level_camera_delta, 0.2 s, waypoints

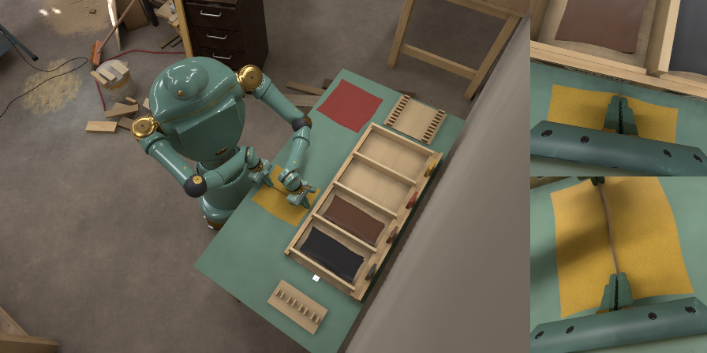R -126 1580 766, 41 87 -28, -57 0 -82, 2. L 39 1580 654, 35 91 -24, -57 0 -82, 2. Base. Camera 2396, -8 89 45, 100 9 0

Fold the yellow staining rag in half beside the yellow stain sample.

R500499500500500500499 L500499500500500500498 B500500500
